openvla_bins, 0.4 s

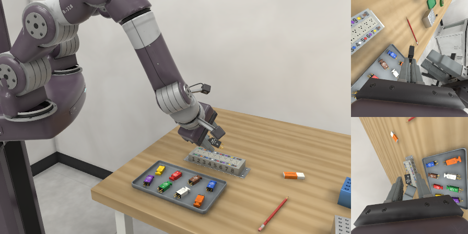R 99 61 865, 46 47 75, -49 84 -23, 36. L 80 61 921, 48 85 -24, -1 -26 -96, 6. Camera 586, -1 -91 -40

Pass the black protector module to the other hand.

110 135 66 127 155 142 97 128 128 128 128 128 128 0
